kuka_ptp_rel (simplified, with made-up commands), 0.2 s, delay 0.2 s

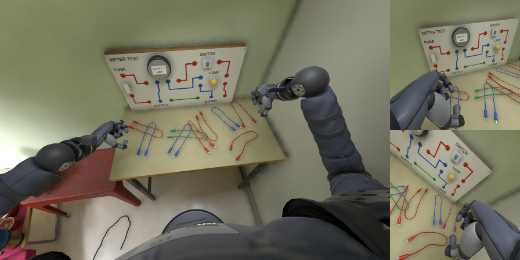R joints 17 46 1 128 44 -99 26, 468 -324 279, 0 0 -100, 100 0 0, 19, tips 17 22 107, 17 70 108, 6 44 75, -10 40 65, -21 39 60. L joints 14 67 -33 128 40 -36 66, 471 187 217, 14 -56 -82, -98 1 -18, 17, tips 16 -23 106, 17 -67 106, 6 -43 73, -10 -40 65, -21 -39 59. Torso joints 750. Base. Head -10 54. Camera 121 -13 692, 57 -11 -81, -18 -98 0

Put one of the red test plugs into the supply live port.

R: PTP_REL {A1 -0.02, A2 0.01, A3 0.03, A4 0.11, A5 0.00, A6 -0.05, A7 0.05}
R: GRIP(15.8)
R: SET_thumb({thumb_x -0.2, thumb_y -2.1, thumb_z 0.0})
R: SET_index({index_x -1.1, index_y 0.1, index_z -0.1})
R: SET_middle({middle_x 0.0, middle_y 0.0, middle_z -1.4})
R: SET_little({little_x -0.3, little_y -1.0, little_z -0.1})
L: PTP_REL {A1 -4.16, A2 0.20, A3 2.07, A4 -1.04, A5 -1.82, A6 4.57, A7 1.39}
L: GRIP(13.2)
L: SET_thumb({thumb_x -0.3, thumb_y -1.1, thumb_z 0.5})
L: SET_index({index_x -0.4, index_y -2.5, index_z 0.4})
L: SET_middle({middle_x 0.0, middle_y 1.3, middle_z -0.3})
L: SET_ring({ring_x -0.1, ring_y 0.1, ring_z -1.4})
L: SET_little({little_x -1.4, little_y 0.0, little_z -0.1})
